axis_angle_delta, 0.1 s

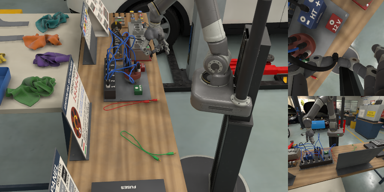R 416 -274 158, 5 -1 -100, -72 -69 -3, 9, tips 0 -18 158, 30 95 176, 0 13 160, -30 94 176. Base. Camera 198 1501 1171, 11 -79 -60, -99 -17 3

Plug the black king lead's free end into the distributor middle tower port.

position: 0.0 0.0 0.0; rotation: 0.44 -0.70 0.56 0.2; gripper: 0.0; thumb: 0.0 1.6 -1.1; index: 0.0 0.0 0.0; middle: 0.0 -2.4 -1.5; ring: 0.0 0.0 0.0
base: 0.0 0.0 0.0
